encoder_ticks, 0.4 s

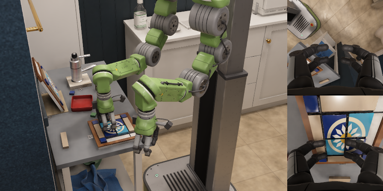R joints -33 3 36 63 135 128 77, 458 46 22, 0 0 -100, 0 100 0, 45, tips 18 -30 131, 18 31 131, -18 30 131, -18 -30 131. L joints 30 -25 73 70 106 164 -53, 396 380 138, 0 -1 -100, 63 78 -1, 30, tips 18 23 130, 18 -23 130, -18 -23 131, -18 23 130. Torso joints 733. Base. Camera 771 1377 1049, -29 -79 -54, -94 35 -1
1676,2077,2462,2770,3579,3504,2925,45,18,-30,131,18,31,131,-18,30,131,-18,-30,131,2391,1765,2874,2845,3256,3912,1442,30,18,23,130,18,-23,130,-18,-23,131,-18,23,130,733,0,0,2048

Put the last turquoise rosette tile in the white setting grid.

1676,2076,2467,2770,3574,3510,2922,44,18,-29,131,18,29,131,-18,29,131,-18,-28,130,2391,1766,2874,2844,3256,3912,1442,29,18,23,130,18,-23,131,-18,-23,131,-18,22,131,733,0,0,2048
